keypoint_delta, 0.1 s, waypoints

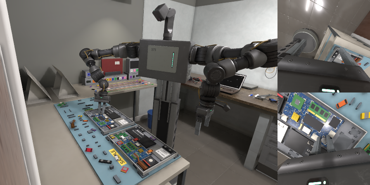R -254 526 1078, -5 94 -34, -99 0 14, 18. L 340 410 708, 0 100 0, -68 0 -74, 110. Base. Camera 570, 2 32 95, 100 -5 0

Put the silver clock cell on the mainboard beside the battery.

R499500499507500501498501502 L499499501500500500502501498 B500500500
